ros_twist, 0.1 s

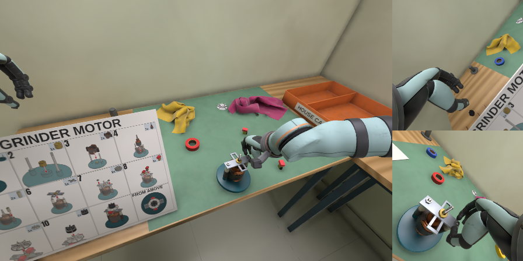R 471 -210 91, -1 -1 -100, 99 16 -1, 9, tips 15 24 90, 15 54 91, 5 37 62. L 483 307 327, 0 0 -100, -99 -12 0, 23, tips 13 -22 104, 20 -57 105, 5 -57 106. Base. Camera 174 -9 506, 72 -8 -69, -10 -100 2

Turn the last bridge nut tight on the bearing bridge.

right_twist: {linear: {x: 0.002, y: -0.001, z: 0.003}, angular: {x: -0.04, y: 0.01, z: 1.72}}
right_gripper: {position: 0.006}
right_thumb: {thumb_x: -0.003, thumb_y: -0.057, thumb_z: 0.033}
right_index: {index_x: -0.007, index_y: 0.072, index_z: 0.033}
right_middle: {middle_x: 0.000, middle_y: 0.000, middle_z: 0.036}
left_twist: {linear: {x: 0.007, y: -0.003, z: -0.002}, angular: {x: 0.00, y: 0.00, z: 0.00}}
left_gripper: {position: 0.023}
left_thumb: {thumb_x: 0.000, thumb_y: 0.000, thumb_z: 0.000}
left_index: {index_x: 0.000, index_y: 0.000, index_z: 0.000}
left_middle: {middle_x: 0.000, middle_y: 0.000, middle_z: 0.000}
cmd_vel: {linear: {x: 0.000, y: 0.000}, angular: {z: 0.00}}
